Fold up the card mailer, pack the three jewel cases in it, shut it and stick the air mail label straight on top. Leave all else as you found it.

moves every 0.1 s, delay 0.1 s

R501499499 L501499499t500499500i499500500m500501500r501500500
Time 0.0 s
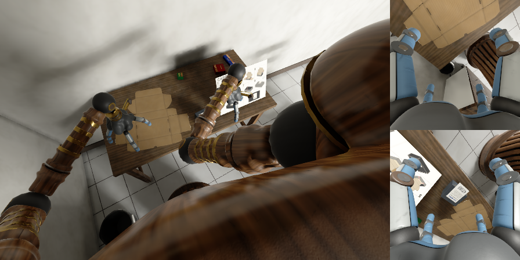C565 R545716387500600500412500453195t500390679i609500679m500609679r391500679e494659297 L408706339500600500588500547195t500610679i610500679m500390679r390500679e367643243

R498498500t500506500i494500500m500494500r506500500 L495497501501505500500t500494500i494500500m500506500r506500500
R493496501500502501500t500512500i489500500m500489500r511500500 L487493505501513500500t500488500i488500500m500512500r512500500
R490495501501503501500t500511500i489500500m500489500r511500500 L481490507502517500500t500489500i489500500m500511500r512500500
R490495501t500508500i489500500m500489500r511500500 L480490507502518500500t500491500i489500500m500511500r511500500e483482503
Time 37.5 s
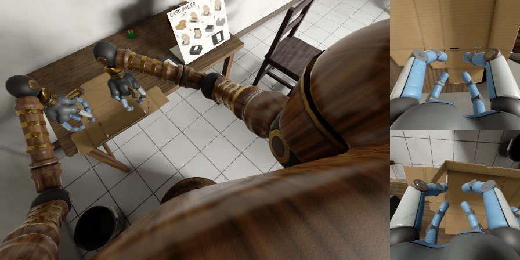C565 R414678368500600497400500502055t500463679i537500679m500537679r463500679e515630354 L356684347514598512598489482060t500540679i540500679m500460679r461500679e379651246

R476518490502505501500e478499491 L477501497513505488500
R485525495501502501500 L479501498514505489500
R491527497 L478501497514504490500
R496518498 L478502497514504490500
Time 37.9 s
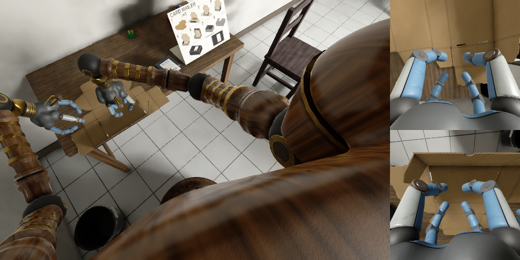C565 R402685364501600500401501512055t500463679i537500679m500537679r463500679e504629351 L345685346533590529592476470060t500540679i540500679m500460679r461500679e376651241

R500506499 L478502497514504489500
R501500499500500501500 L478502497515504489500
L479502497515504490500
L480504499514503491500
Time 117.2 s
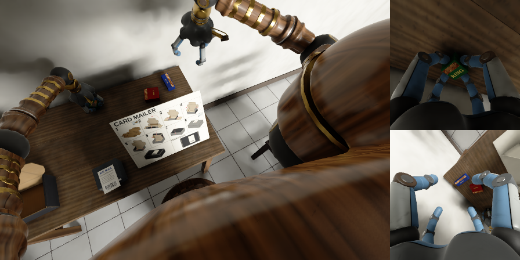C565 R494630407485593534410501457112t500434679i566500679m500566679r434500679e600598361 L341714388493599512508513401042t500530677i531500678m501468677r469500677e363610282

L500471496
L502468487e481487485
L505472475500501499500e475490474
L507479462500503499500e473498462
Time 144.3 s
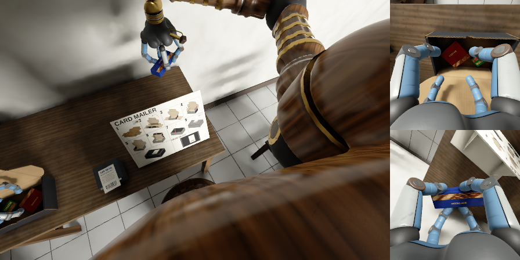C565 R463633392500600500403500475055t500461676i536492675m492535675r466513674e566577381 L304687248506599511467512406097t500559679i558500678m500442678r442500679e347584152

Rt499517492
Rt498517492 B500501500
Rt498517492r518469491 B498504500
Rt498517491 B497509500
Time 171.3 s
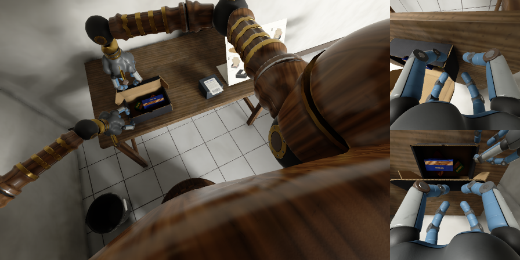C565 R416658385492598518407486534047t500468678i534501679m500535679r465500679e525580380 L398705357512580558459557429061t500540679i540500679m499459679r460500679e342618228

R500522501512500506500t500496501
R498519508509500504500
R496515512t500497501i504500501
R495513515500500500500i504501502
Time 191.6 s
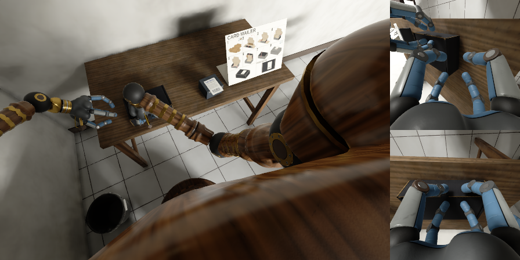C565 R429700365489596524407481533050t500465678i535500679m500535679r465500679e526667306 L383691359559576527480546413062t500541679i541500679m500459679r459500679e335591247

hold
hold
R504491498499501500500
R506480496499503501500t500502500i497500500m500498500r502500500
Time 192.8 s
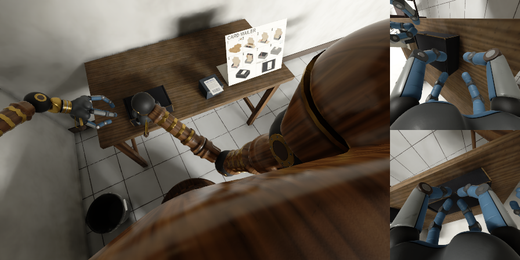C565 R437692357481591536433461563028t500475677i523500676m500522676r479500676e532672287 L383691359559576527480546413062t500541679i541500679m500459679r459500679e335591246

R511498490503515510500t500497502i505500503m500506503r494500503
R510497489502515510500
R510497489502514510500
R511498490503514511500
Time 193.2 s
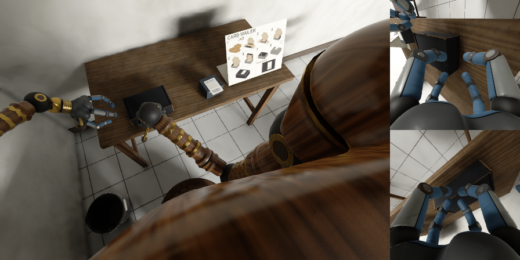C565 R441691353477587544456450575032t500473678i525500678m500525678r476500678e537674274 L383691359559576527480546413062t500541679i541500679m500459679r459500679e335591247

R511498490502514511500
R510498491502513510500r499500500
R507499495501508506500
hold
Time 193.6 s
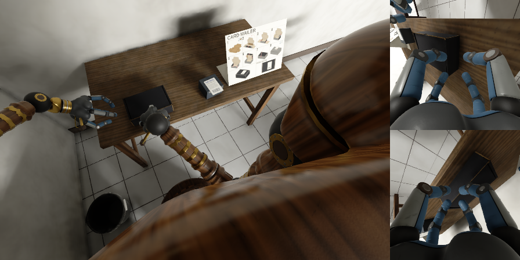C565 R445690349473582551480444580036t500472679i527500679m500528679r473500679e542674259 L383691359559576527480546413062t500541679i541500679m500459679r459500679e335591247

R501500500e503501505
Re504501507
R501499499501500501500e503501506 L502499500t500499500i498500500m500502500r501500500
R506498497501505505500 L503497502502505504500t500493500i493500500m500507500r507500500
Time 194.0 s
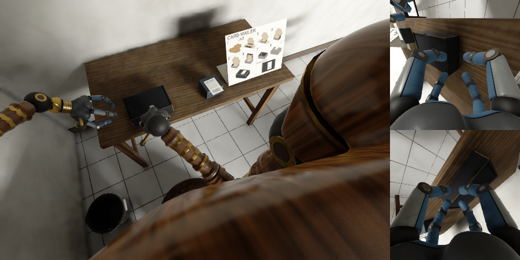C565 R445690349473581551481443580036t500472679i527500679m500528679r473500679e543674259 L383691359559576527480546413062t500541679i541500679m500459679r459500679e335591247

R510498494501510509500 L505495505505510509500t500489500i488500500m500512500r512500500
R514498493501512512500 L506493507506513511500t500488500i488500500m500512500r512500500
R514499493500513513500 L505494507506514511500t500494500i494500499m500505499r506500499e503485518
R514499494500513513500 L505494508505514511500t500490496i485500493m500515493r515500493
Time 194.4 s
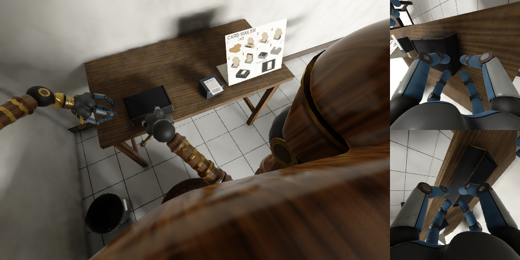C565 R449689347470577556502441581036t500472679i527500679m500528679r473500679e548672251 L384690362552582524461548421039t500529679i529500679m500471679r470500679e335587251

R514499494501512513500 L504495508505514511500t500497500i496500500m500504500r503500500
R516500495501512513500e516491473 L505495508505514510500t500494498i492500497m500508497r508500497
R517500496500512513500e519492480 L505494507504514510500t500504502i506500503m500494503r494500503
R519500498500511513500e517491479 L505493507504514511500t500500501i499500500m500501500r500500501
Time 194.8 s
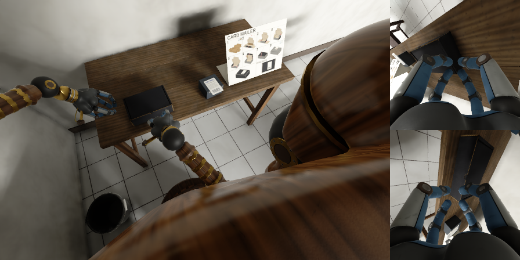C565 R455689345466570562529445578036t500472679i527500679m500528679r472500679e554669238 L386688365544588520438546437024t500523677i521500676m500479676r478500676e337581258

R521501500500511514500e513489474 L505494508504515511500t500492496i488500494m500512494r512500494
R522501502500511514500e514489477 L505494508503515510500t500499501i501500502m500499502r500500502
R523502503499511514500e513488480 L505495507502515509500t500496498i495500498m500505498r506500498
R525503506499511514500e510488479 L505495508502515509500t500505503i508500504m500492504r492500504
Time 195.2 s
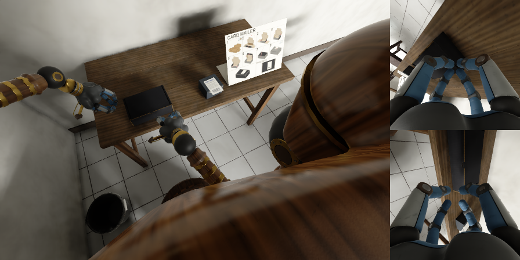C565 R463689346463564568553454572036t500472679i527500679m500528679r472500679e561664227 L387686369534593516418537456020t500521677i518500676m500481676r481500676e339575266

R529504510499511514500e507488479 L505495508502516510500r495500502
R532505513498510515500 L505494507501516509500t500504502m500494503
R534506515498510515500 L505494507501516509500
R535506517498510515500 L506495508501516509500e513491521
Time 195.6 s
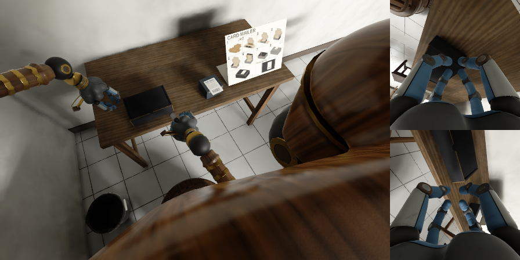C565 R476691351461557572573471562036t500472679i527500679m500528679r472500679e566659218 L388684372524596511406526479029t500524679i524500678m500476678r476500678e344570274

R536506517498509515500 L505494508500516509500e514490521
R536506517497509515500 L505494508500516508500e514492520
R536506517497509515500e503496500 L506495507499516508500e515493519
R536507517497509514500e510497502 L505495507499516508500e515494519
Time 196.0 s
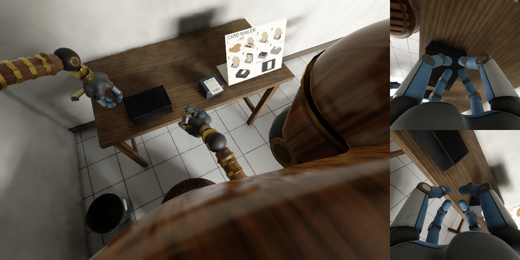C565 R491694359459551575585493552036t500472679i527500679m500528679r472500679e569656214 L389682376514599506401514504029t500525679i524500678m500476679r476500678e349565282

R535507517498509515500e508499505 L505494507499516508500e516494519
R535506517498508515500e515499507 L505494508498517508500e517495519
R536506517497508515500e521499510 L504495507497516507500e517497518
R535506517497508516500 L503496504498510505500
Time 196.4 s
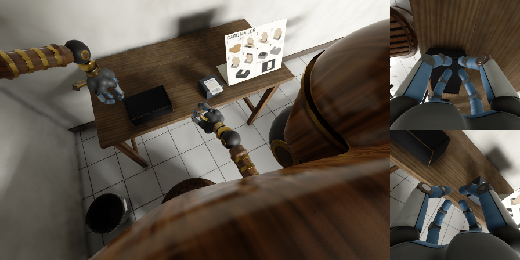C565 R507697367457545578590516540036t500472679i527500679m500528679r472500679e575655215 L391680379503600501404503529029t500525679i524500678m500476679r476500678e355562290

R535506517497508516500 L502498501500504502500
R535506516497507515500
R534506516497507515500e530496517
R534506516497507516500e535493521
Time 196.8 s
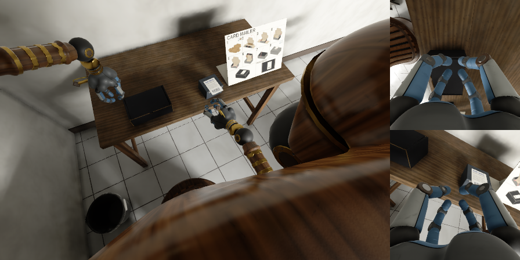C565 R522699375456539581587540529036t500472679i527500679m500528679r472500679e586653221 L391680380500600500407500535029t500525679i524500678m500476679r476500679e358562293

R535506516496507516500e537490523
R534506516496506515500e539487525
R531506515497505514500e542484529
R523504511498504511500
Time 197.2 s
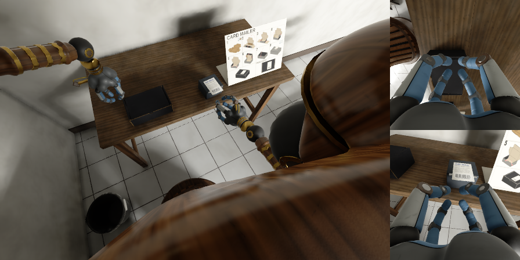C565 R537702383454533583576562518036t500472679i527500679m500528679r472500679e605648231 L391680380500600500406500535029t500525679i524500678m500476679r476500678e357562292

R511501504
R502499499501501500500
R499499497501501499500
hold
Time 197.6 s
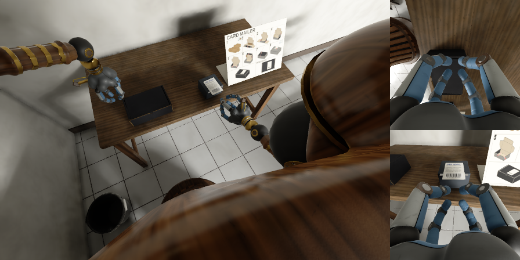C565 R541703385454530584572568515036t500472679i527500679m500528679r472500679e615643238 L391679380500600500406500535029t500525679i524500678m500476679r476500678e357562292

hold
hold
hold
L499499498
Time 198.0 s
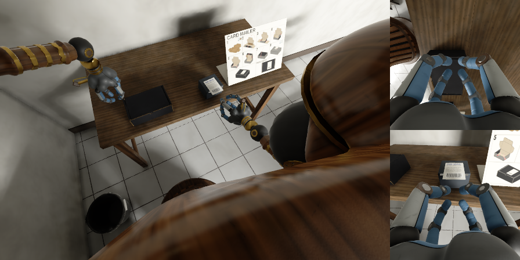C565 R542703385455530584573567515036t500472679i527500679m500528679r472500679e614643238 L391679380500600500406500535029t500525679i524500678m500476679r476500679e357562292

R500499498 L499499497
hold
hold
hold
R493498510
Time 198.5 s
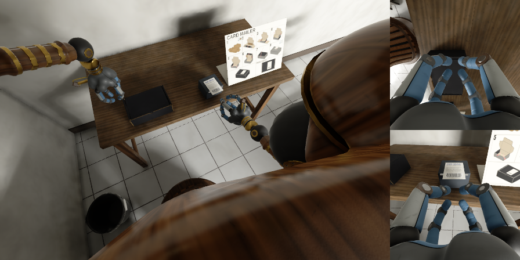C565 R542703385455530584573567515036t500472679i527500679m500528679r472500679e614643238 L391679379500600500406500535029t500525679i524500678m500476679r476500678e357561292

R485497520
R483497523499500500500
R484497522
R488497518
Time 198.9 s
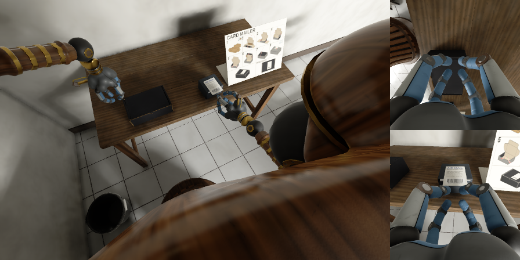C565 R536702393455531584572567515036t500472679i527500679m500528679r472500679e605651240 L391679379500600500406500535029t500525679i524500678m500476679r476500678e357561292

R492499513
R494500511
R494500510
R496499506
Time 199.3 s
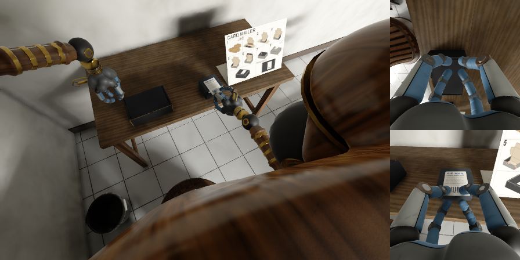C565 R532702400455531584572567514036t500472679i527500679m500528679r472500679e597657244 L391679379500600500406500535029t500525679i524500678m500476679r476500678e357561292

R498499501
hold
hold
hold
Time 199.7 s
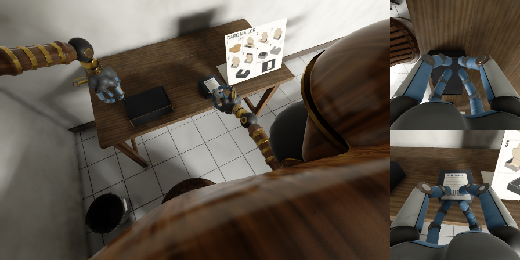C565 R531702402455531584572567514036t500472679i527500679m500528679r472500679e595659245 L391679379500600500406500535029t500525679i524500678m500476679r476500678e357561292

hold
Rt500505500i495500500m500495500r505500500
hold
Rt500505500i495500500m500495500r505500500
Rt500505500i495500500m500495500r506500500
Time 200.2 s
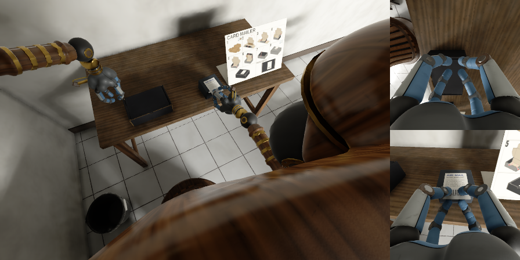C565 R531702402455531584573567514028t500476679i524500679m500524679r476500679e595659245 L391679379500600500406500535029t500525679i524500678m500476679r476500678e357561292

Rt500505500i495500500m500495500r505500500
Rt500505500i495500500m500494500r506500500
Rt500505500i494500500m500494500r506500500
Rt500505500i494500500m500494500r506500500
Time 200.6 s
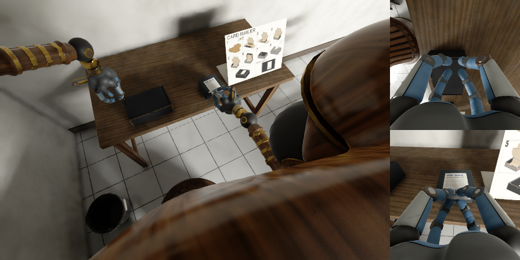C565 R531702402455531584573567514017t500482679i518500679m500518679r482500679e595659245 L391679379500600500406500535029t500525679i524500678m500476679r476500679e357561292

Rt500505500i494500499m500494499r506500499
Rt500505500i494500499m500494499r507500499
Rt500501500i494500500m500494500r504500500
Rt500505497i492500496m500492496r508500496
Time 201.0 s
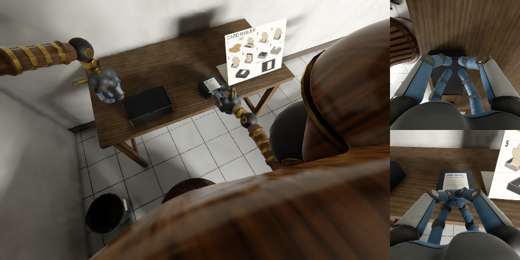C565 R531702402455531584573567514007t500487680i513500680m500513680r487500680e595659245 L391679379500600500406500535029t500525679i524500678m500476679r476500678e357561292

Rt500517489i476501484m500476484r524500483
Rt500527481i463501469m500463469r538500469
Rt500529479i459501464m500460465r540500465
Rm500462467r539500467
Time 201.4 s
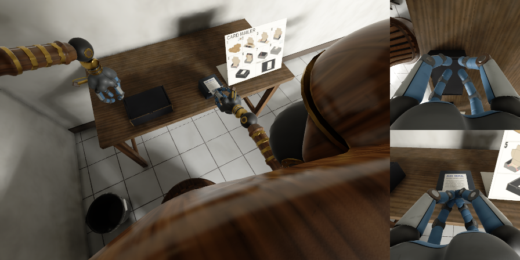C565 R531701402455530584572567514001t500489678i511499678m500510678r491500678e595659245 L391680379500600500406500535029t500525679i524500678m500476679r476500679e357561292

Rt500527480i461502466
hold
hold
R502500494
R504498491
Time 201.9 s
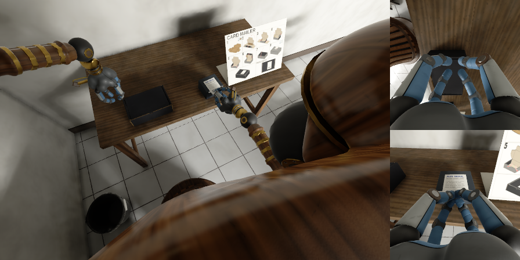C565 R531701402455530584572568515000t500490677i510499678m501510678r491500678e595659246 L391680379500600500406500535029t500525679i524500678m500476679r476500679e357561292

R505496489
R505493489
R507489488
R507486487t500522485i468501475m499469476r532500475
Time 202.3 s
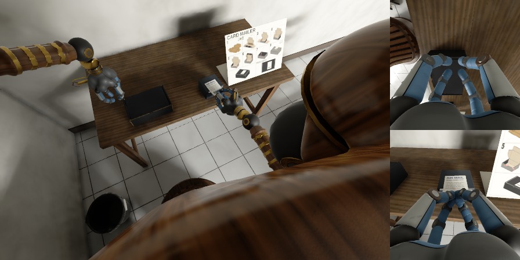C565 R533699398455531584573567514000t500490677i510499678m501509677r491500678e596657242 L391679379500600500406500535029t500525679i524500678m500476679r476500678e357561292

R507485486t500518488i472501479m499473480r527500480
R507483485
R508479485t500520486i470501477m499471478r529500478
R508475484t500519487i471501478m499473480r528500480
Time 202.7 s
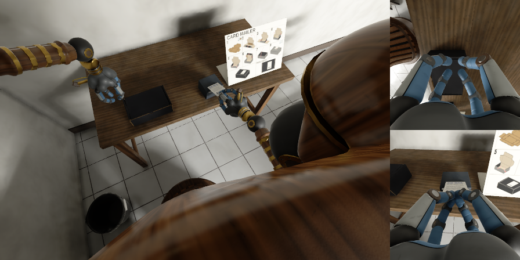C565 R537692392455531584573567514001t500490677i510499678m501510678r491500678e598654235 L391679379500600500406500535029t500525679i524500678m500476679r476500678e357561292

R508473483t500522485i468501474m499469476r531500476e504490483
R507473485t500524482i464501470m499466472r535500472e505490485
R504483491t500527480i461501466m499462468r538500468e503494492
R502494497e502498499
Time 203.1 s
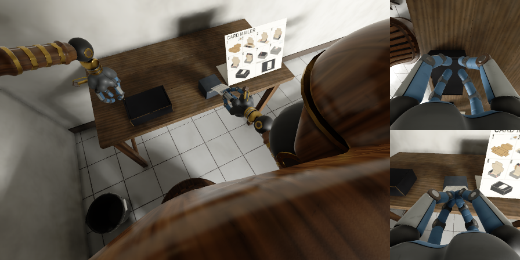C565 R540681386455531584573567514000t500490677i510499677m501510677r491500678e599649227 L391679380500600500406500535029t500525679i524500678m500476679r476500678e357562292

Rt500525482i464501469m498465472r535499471e501500502
R500500499t500519487i470500477m498472480r528499479
R496499499t500519488i471500478m498474481r527499481
R478497501500501500500
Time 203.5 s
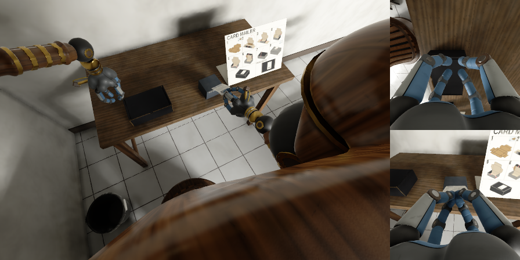C565 R540681385455531584573567514000t500490677i510499677m501510678r491500678e600649226 L391680379500600500406500535029t500525679i524500678m500476679r476500678e357562292

R459495504499501499500i472501480e450530504
R450493507499501499500t500522485i469501476m498469477r531500477e446531509
R449493507498501499500t500524482i465501471m499466473r534499472e449526512
R450493506498501499500t500527480i462501467m499463469r538499468e455520514
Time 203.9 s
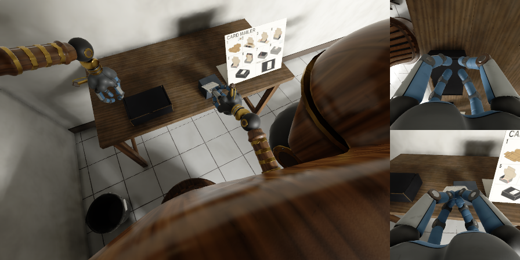C565 R522679388456532584573567512000t500490678i510499678m501510678r491500678e583658227 L391679380500600500406500535029t500525679i524500678m500476679r476500679e357561292

R451493505498501499500
R451494504t500522484i468500474m498469476r531499476
R451495503498500500500t500520486i470500477m498472479r528499479
R450496500498501499500t500518487i472501479m498474481r526499481
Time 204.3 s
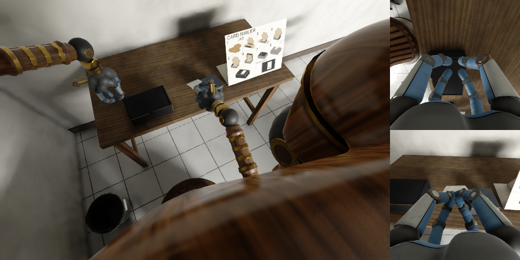C565 R500677391458535584574566509000t500490677i510499677m501510678r491501678e565666233 L391680379500600500406500535029t500525679i524500678m500476679r476500678e357561292

R450497498t500520486i470501478m498472479r528499479
R450497495499500500500e481508517
R451498493498500500500t500519487i472501479m498473481r527499481e484507518
R451500491498501499500e484506518 L501499499
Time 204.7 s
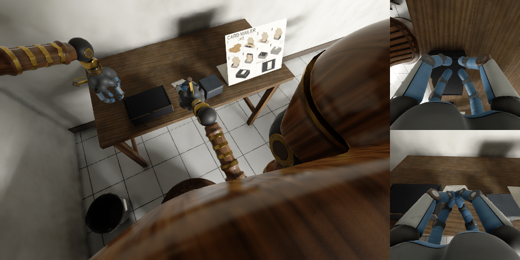C565 R478676390459537583575566507000t500490677i510499678m501510678r491501678e554669239 L391679379500600500406500535029t500525679i524500678m500476679r476500678e358561292

R451500490
R451500489499500500500r526499481
R452500488498500500500m498474481
R452501488498500499500
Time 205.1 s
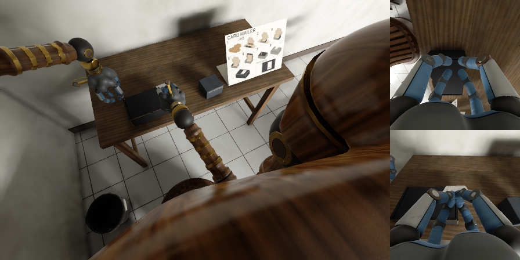C565 R455676386461540583576565504000t500490677i510499678m501510678r491501678e547672246 L391680379500600500406500535029t500525679i524500678m500476679r476500678e358561292

R452501488499500499500t500520487i470501478m498472480r529499479
R452501489499501500500t500519488i472500480m498473482r527499481
R455500489499501500500m498473481
R473499493t500520486i470501477m498472479r529499479
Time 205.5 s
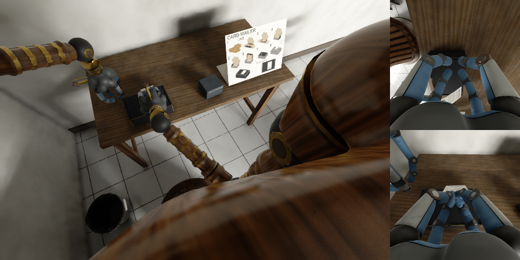C565 R434677381463541583577564502001t500490678i510499678m501510678r491501678e541674259 L391680379500600500406500535029t500525679i524500678m500476679r476500678e358561292

R493499497i471501478m498472480r528499479
R501499499t500519487i472501479m498473481r527499480
hold
Rr527498481
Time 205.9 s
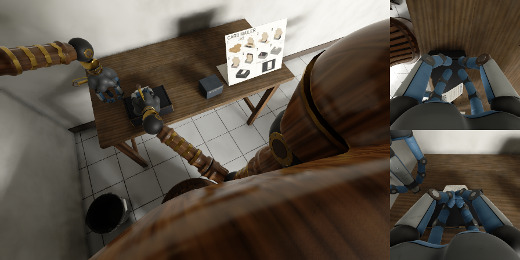C565 R429677379463542583577564502000t500490677i510500678m501510678r491501678e539674265 L391680379500600500406500535029t500525679i524500678m500476679r476500679e358561292

hold
hold
R502499500
R502499500
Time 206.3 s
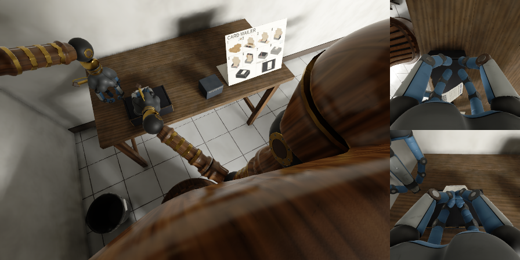C565 R429677380463542583577564502000t500490677i510500678m501510678r491501678e539674265 L391680379501600500406500535029t500525679i524500678m500476679r476500678e358561292

hold
hold
R501509498
R502519496e499499490
R503521495500500500500r527498480e497499485
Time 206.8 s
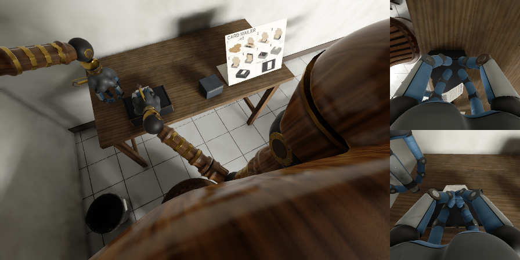C565 R429679380463542583577564502000t500490677i510500678m501510678r491501678e540674264 L391680379500600500406500535029t500525679i524500678m500476679r476500679e358561292

R502519495e495498485
R501515495499499500500e495498490
R502512496498500499500e497499495
R503510496497500499500 L510501504
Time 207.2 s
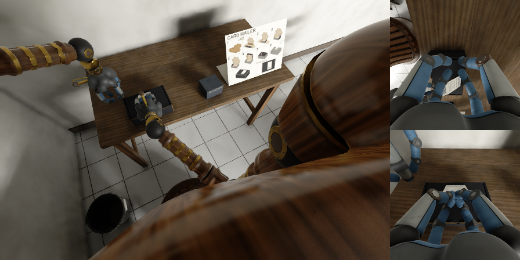C565 R430688378463543582577564501000t500490677i510500678m501510678r491501678e538673257 L391680379500600500406500535029t500525679i524500678m500476679r476500678e358561292

R503509496496500498500 L520502509
R503509496495500498500 L525503511e518506518
R503509496495500498500 L526503511
R503510496494500497500 L526502511
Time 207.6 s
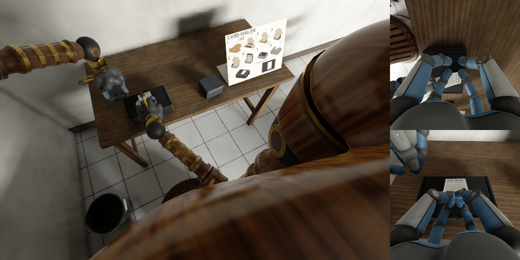C565 R430692376464548580579562498000t500490677i510500678m501510678r491501678e538673257 L398681383501600500406501535029t500525679i524500678m500476679r476500678e362563296

R503509496492500496500 L525503510
R502506498 L525503510e518508514
R501502499498500499500 L525503511e520506515
R501499499499500500500 L525502511e521508516
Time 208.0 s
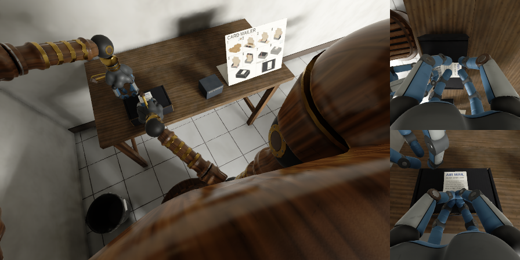C565 R431697375466557575581558492000t500490677i510500678m501510678r491501678e537674259 L409683387500600500406501535029t500525679i524500678m500476679r476500679e369566302

L525503511e521510515
L523506509e519510512
L520509507
L513513503
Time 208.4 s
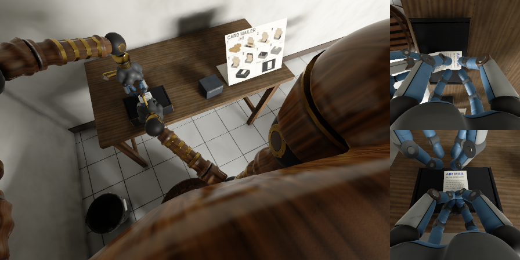C565 R431697375466557575581558492000t500490677i510500678m501510678r491501678e537674260 L419685393500600500406500535029t500525679i524500678m500476679r476500679e378568308

L506516499
L502518497
L500518498
L500515499e507511503
